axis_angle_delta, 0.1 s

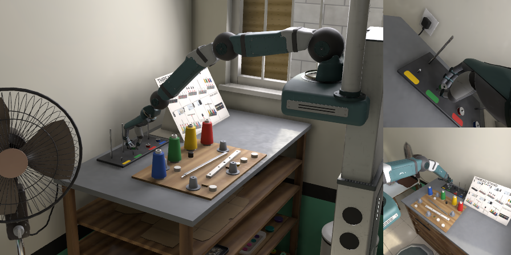R 789 20 52, 2 0 -100, 100 1 2, 13, tips 15 31 124, 24 59 125, 6 59 125. Base. Camera -328 1674 846, 43 -84 -34, -89 -46 0

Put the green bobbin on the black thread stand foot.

position: 0.0 0.0 -0.2; rotation: -0.53 -0.44 -0.73 0.1; gripper: 0.0; thumb: 0.1 0.9 -0.2; index: -0.1 -0.5 -0.2; middle: 0.0 -0.3 -0.1
base: 0.0 0.0 0.0
